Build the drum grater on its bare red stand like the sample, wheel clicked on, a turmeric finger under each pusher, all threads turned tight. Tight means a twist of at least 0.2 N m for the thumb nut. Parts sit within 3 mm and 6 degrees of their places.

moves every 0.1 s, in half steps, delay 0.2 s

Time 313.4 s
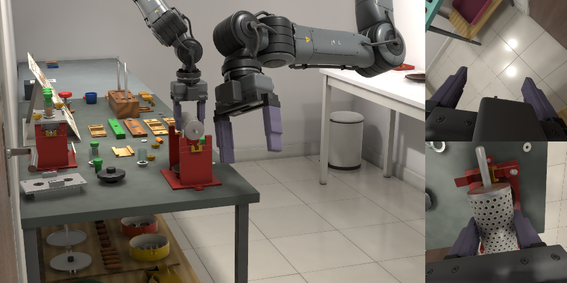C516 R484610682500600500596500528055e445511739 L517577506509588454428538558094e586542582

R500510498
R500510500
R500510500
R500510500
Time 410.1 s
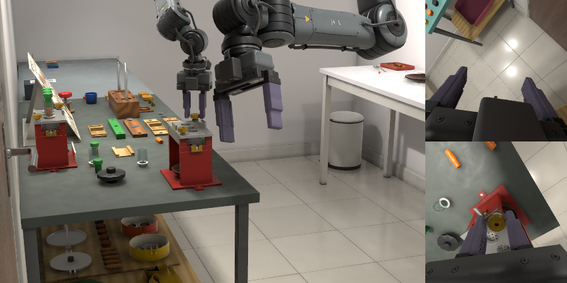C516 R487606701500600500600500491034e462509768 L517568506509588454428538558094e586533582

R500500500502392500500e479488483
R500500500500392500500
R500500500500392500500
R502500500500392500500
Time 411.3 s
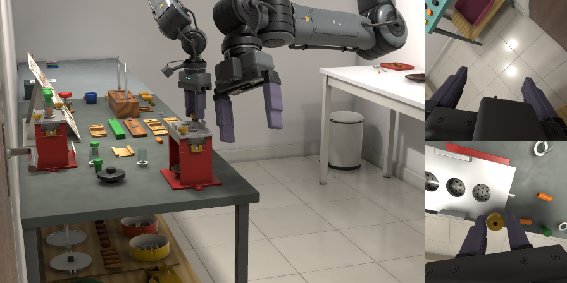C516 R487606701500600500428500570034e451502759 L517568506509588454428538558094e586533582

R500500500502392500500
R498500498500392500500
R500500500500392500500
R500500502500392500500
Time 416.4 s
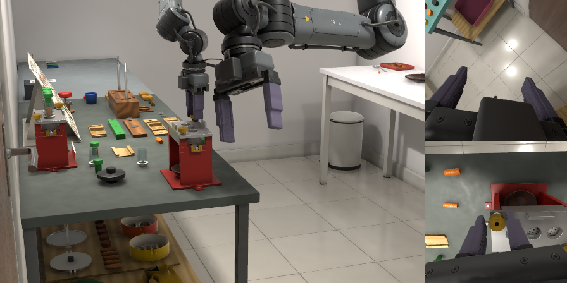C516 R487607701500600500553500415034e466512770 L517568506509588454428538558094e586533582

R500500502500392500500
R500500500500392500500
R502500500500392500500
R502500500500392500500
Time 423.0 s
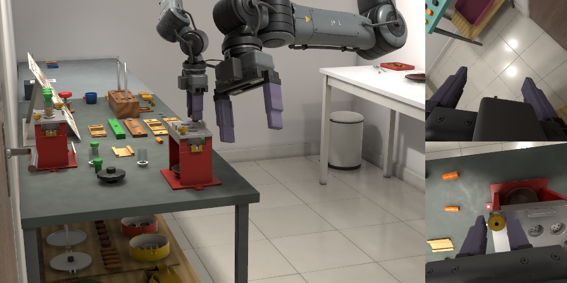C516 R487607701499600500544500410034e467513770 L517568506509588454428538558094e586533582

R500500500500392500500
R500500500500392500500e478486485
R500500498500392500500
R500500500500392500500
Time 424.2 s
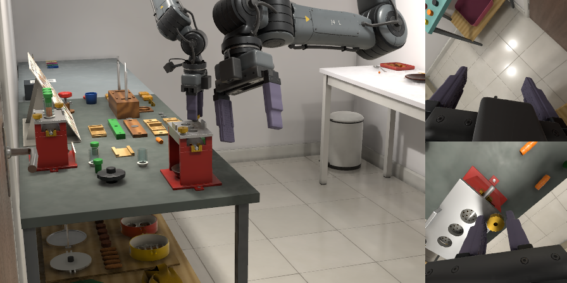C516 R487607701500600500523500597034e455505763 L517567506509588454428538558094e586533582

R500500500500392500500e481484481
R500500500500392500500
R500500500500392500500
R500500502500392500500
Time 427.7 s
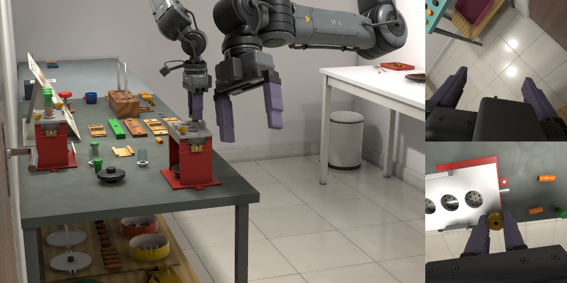C516 R488607701500600500476500597026e452503760 L517568506509588454428538558094e586533582

R496500502500604500500
R496500502500600500500e512508510
R498500502500580502500
R498500502500560502500
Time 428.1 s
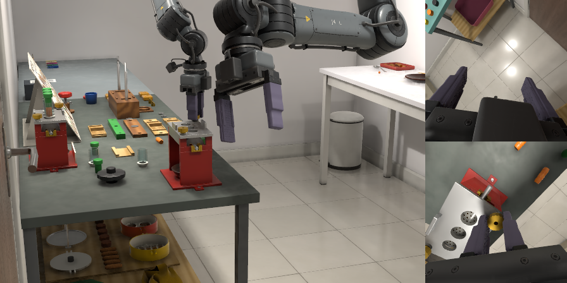C516 R488607701500600500559500581026e457507764 L517568506509588454428538558094e586533582

R498500504500550500500
R498500504500548500500
R498500504500548500500
R498500504500548500500
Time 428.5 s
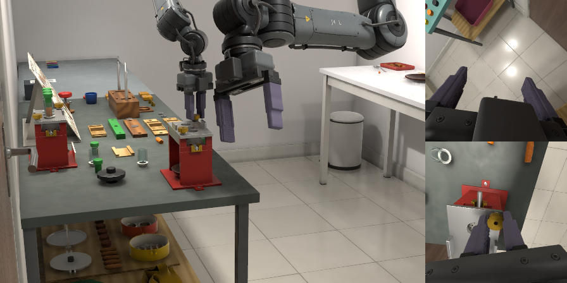C516 R488607700500600500585500553026e458508765 L517567506509588454428538558094e586533582

R500500502502548500500
R500500500502546500500
R500500500500548500500e502502502
R500500500500546500500
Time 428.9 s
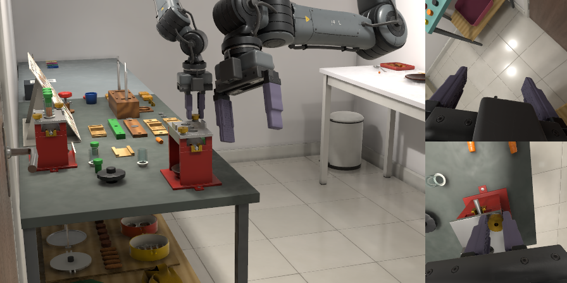C516 R487607701500600500598500520024e460509767 L517568506509588454428538558094e586533582

R500500498500536500500
R498500498500524500500
R498500498500518500500
R498500500500518500500
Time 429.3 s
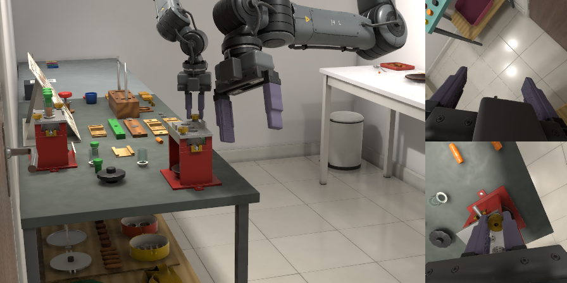C516 R487607701500600500600500491024e461510767 L517568506509588454428538558094e586533582

R498500500498518500500
R500500500500496500500
hold
hold
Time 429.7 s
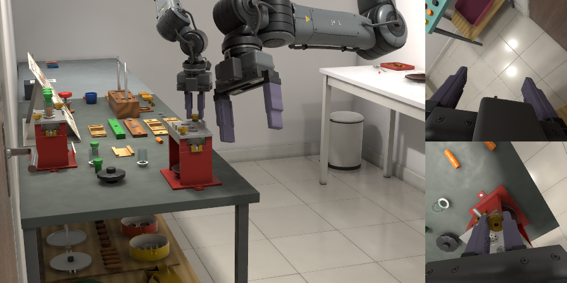C516 R487607701500600500599500483024e462510768 L517568506509588454428538558094e586533582

hold
hold
R500500500500520500500
R500500500500538500510
R500500500500532500500
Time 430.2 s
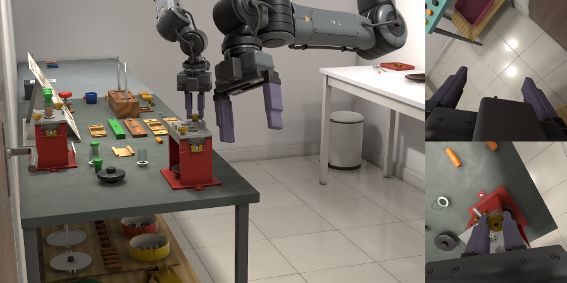C516 R487607701500600500599500483024e462510767 L517568506509588454428538558094e586533582

hold
hold
hold
hold
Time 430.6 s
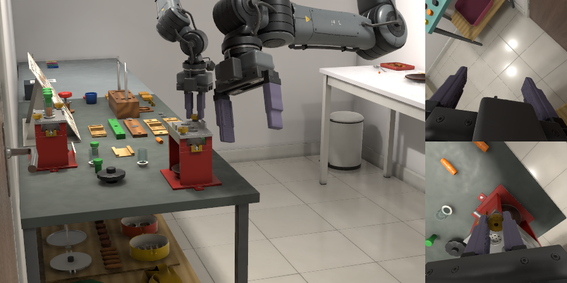C516 R487607701500600500595500467024e463511768 L517568506509588454428538558094e586533582

hold
R500500500
hold
hold
R498480498500502500500
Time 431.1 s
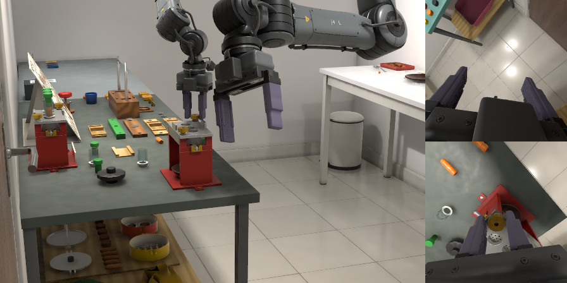C516 R487607701500600500594500466034e463511768 L517568506509588454428538558094e586533582

R490460496500502500508
R457456483500504500500
R427466468500508500500
R407480459500508500500
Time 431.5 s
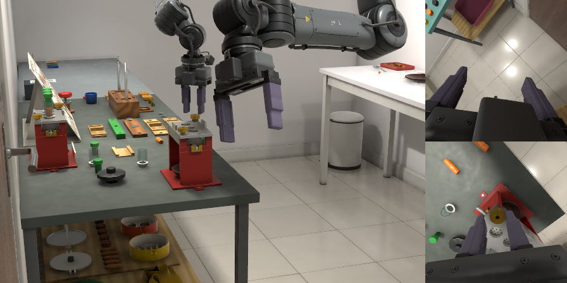C516 R483600699500600500593500465035e460509767 L517568506509588454428538558094e586533582

R399490455500506500500
R395496455500506500500e471490459
R395498455500506500500
R395496455500506502500
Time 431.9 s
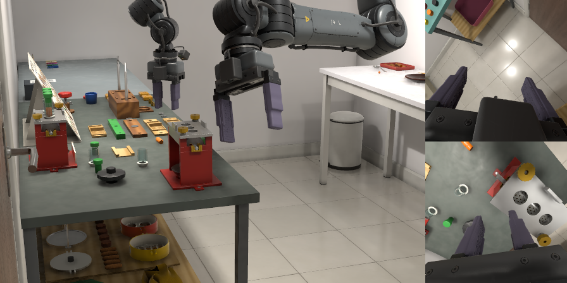C516 R465597691500600500592500460042e456507762 L517568506509588454428538558094e586533582

R399496455500506500500
R401496457500506500500
R409496461500506502500
R431498470498506502500
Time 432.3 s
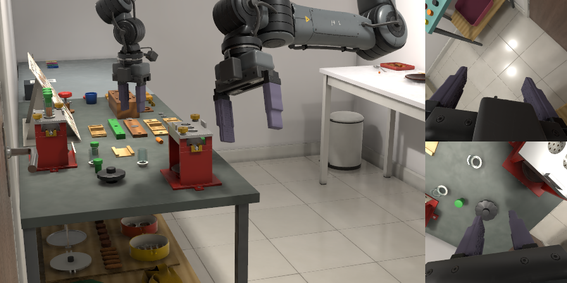C516 R442597682501600500590499456042e451506752 L517568506509588454428538558094e586533582

R455500479
R478500493
hold
R500500500
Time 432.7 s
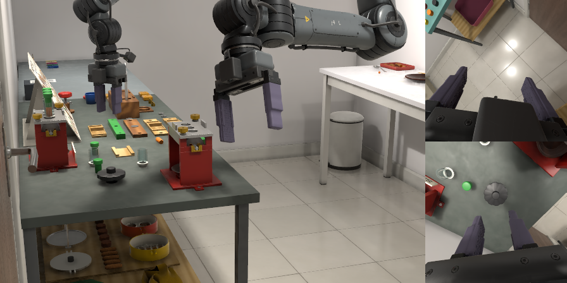C516 R428596676500600499588500453042e448505743 L517568506509588454428538558094e586533582

hold
hold
R500508500 L500508500
R500520500e498516498 L500520500e500518500
R502532500e496532498 L500534500e500536500
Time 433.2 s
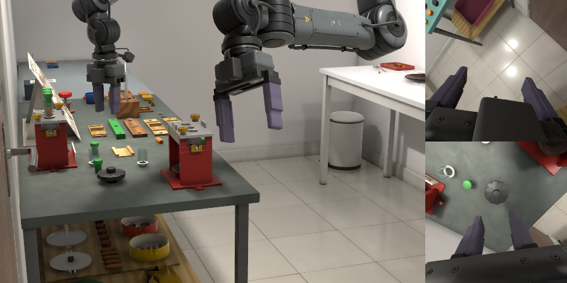C516 R428596676500600499588500453042e448505743 L517568506509588454428538558094e586533582

R502544502e498542498 L500544500e500544500
R500552502e502546498 L500550500e502542502
R500548500e502544498 L500548500e502542502
R500540500e500542498 L502542500e500542500
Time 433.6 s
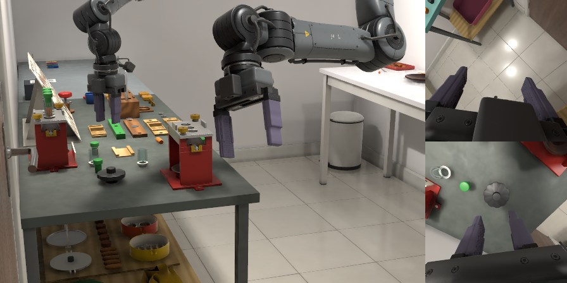C516 R428605676500600500588500453042e447511743 L516576506509588454428538558094e586539582

R498540498e500542498 L500542500e500542500
R500542500e500542498 L500542500e500542500
R502542500e500540498 L500540502e500542500
R500540500e500540498 L500540500e500540500
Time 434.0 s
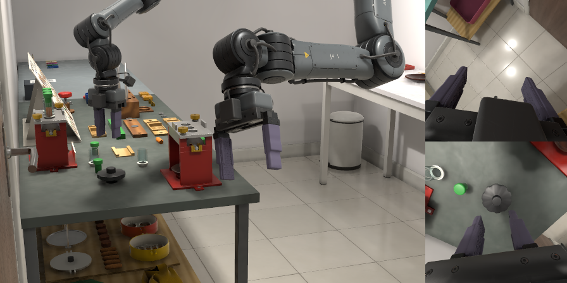C516 R428615676500600500588500453042e448521742 L517586506509588454428538558094e586548582

R498538500e500540498 L500540500e500540500
R500540500e500540498 L500540500e500540500
R500538500e500540500 L500538500e500540500
R500536500e500540500 L500536500e500540500
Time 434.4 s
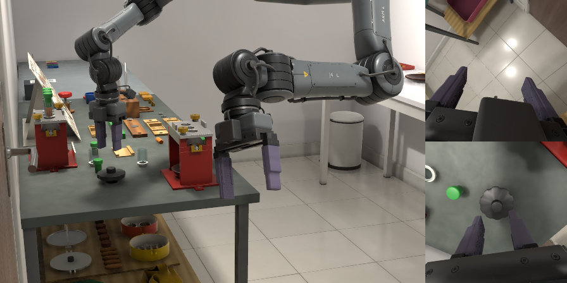C516 R428624676500600500588500453042e448529742 L517595506509588454428538558094e586557582

R500528500e498536502 L500528500e498540498
R500516500e496524500 L500516500e498528498
hold
hold
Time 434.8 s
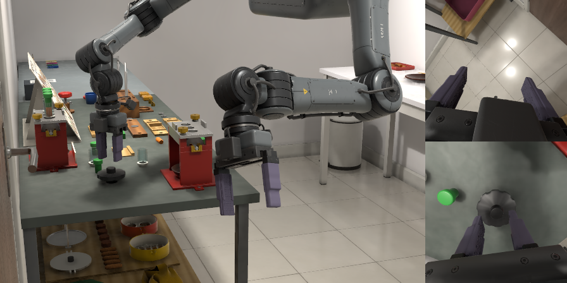C516 R428631676500600499588500453042e448538743 L517602506509588454428538558094e586566582

hold
hold
hold
R502520500
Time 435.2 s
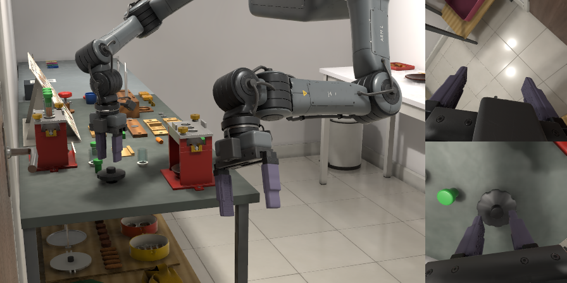C516 R428631676500600500588500453042e447539743 L517602506509588454428538558094e586567582

R502538500502500500500
R504544500
R502536498
R500522500
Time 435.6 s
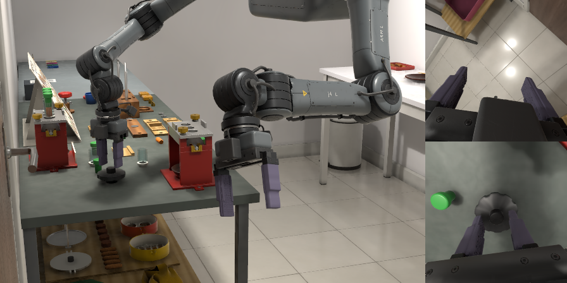C516 R429637676500600501588500453042e449541741 L517602506509588454428538558094e586567582

hold
hold
R500502502500500500460
R500502502500500500460 L500500500
R500502502500502500460
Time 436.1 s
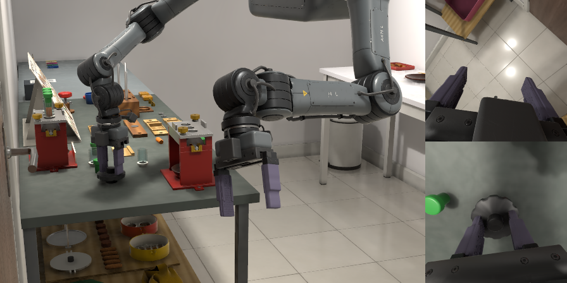C516 R429640676500600500588500453042e449542740 L517602506509588454428538558094e586567582

hold
R500502502500500500466
hold
hold
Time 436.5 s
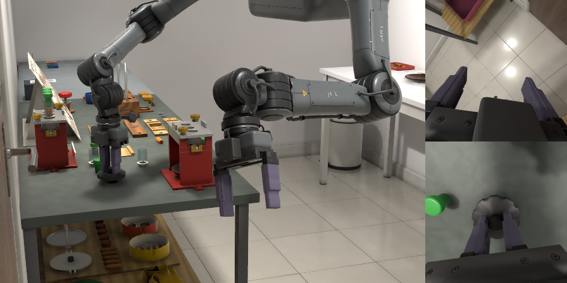C516 R429640676500600500588500452025e449542740 L517602506509588454428538558094e586567582

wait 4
R504478502498508490500
R512452506493516480500
R525426521489522474500e481456547
R539416537489526468500e484444571
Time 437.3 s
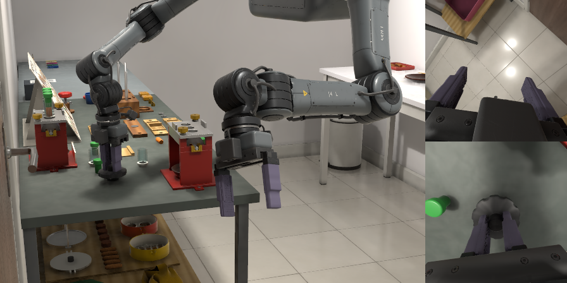C516 R430637676505600499586495449025e449542741 L517602506509588454428538558094e586567582

R541430539487530464500
R539452531485532460500
R543462533485532458500
R547462541485534458500
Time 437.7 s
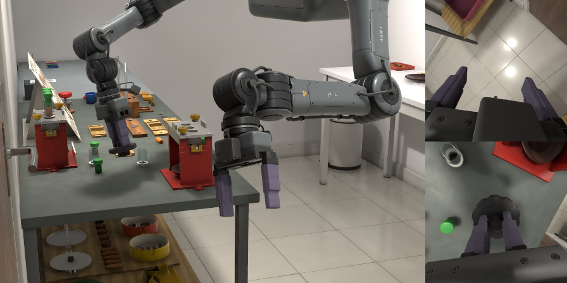C516 R437621683526595486570471434025e447533754 L516602506509588454428537558094e586568582

R554458554485536458500
R560454562483536457500
R564452566483536457500
R562452566483536459500
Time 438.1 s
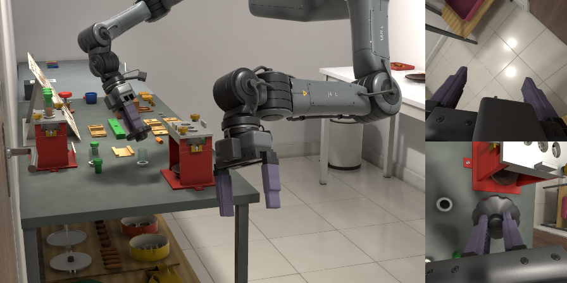C516 R448612693548581466538446425025e453530770 L517602506509588454428537558094e586568582

R560454564483534459500
R556456560483534459500
R548466551485536458500
R539480543485536456500
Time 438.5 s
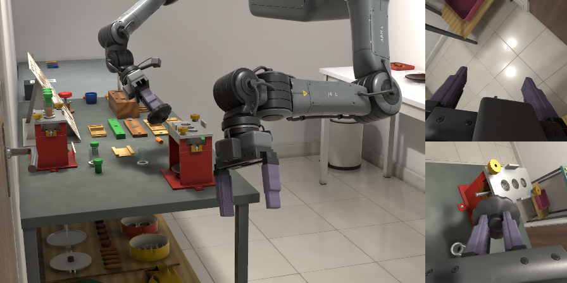C516 R462602707557558442498431428025e463517789 L517602506509588454428537558094e586568582

R535496537483536457500
R531512535483538457500
R523536531483538459500
R515560522483536459500
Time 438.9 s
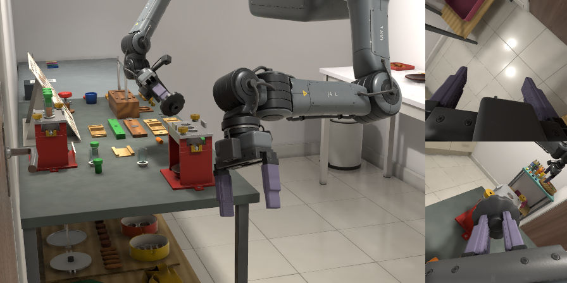C516 R470599716553532422457431443025e469506797 L517602506509588454428538558094e586568582

R506578508483534461500
R500582498485534462500
R502560486491524474500
R503532478498512488500e536552489
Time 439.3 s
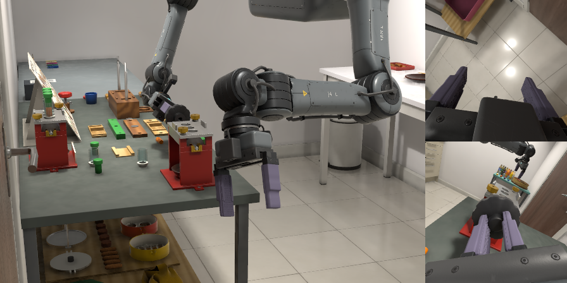C516 R473612720537506407425444466025e476522797 L517602506509588454428538558094e586568582

R497510482500506496500e518524495
hold
hold
R500500500
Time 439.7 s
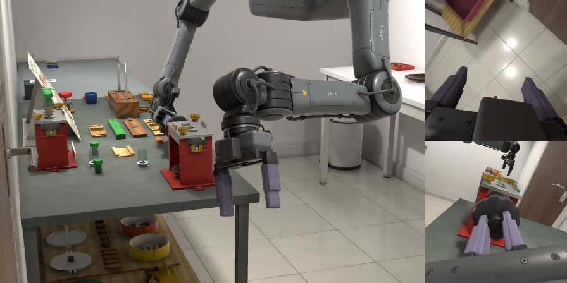C516 R473618717528500404417450475025e484536795 L516602506509588454428538558094e586567582

hold
R502502496
R502504490498498500500
R504502488
R502500488
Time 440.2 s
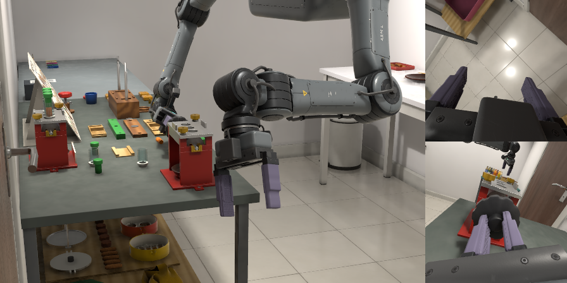C516 R474619717528500404417450475025e484536795 L517602506509588454428538558094e586567582

R504500490
R504500490
R504500490
R502500490e510508500
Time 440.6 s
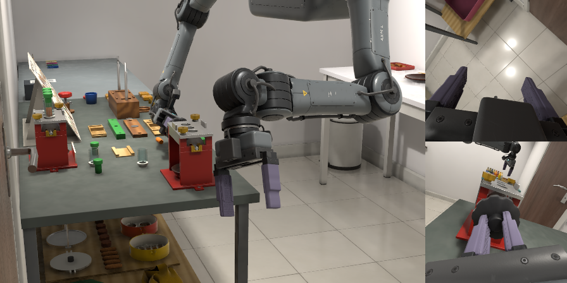C516 R474619714529500404417450475025e484537794 L517602506509588454428538558094e586567582

R502500488e510508500
R504500488
R504498490
R504500488
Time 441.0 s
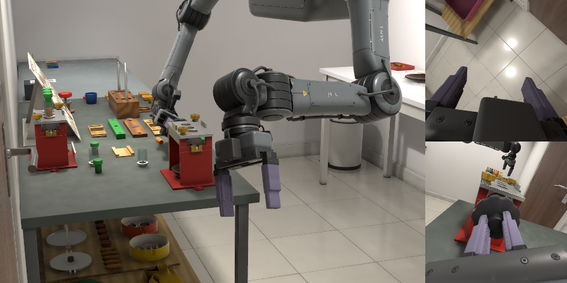C516 R475619712529500404417450475025e485538794 L517602506509588454428538558094e586567582

R506502486
R505502482
R506502486
R504502490
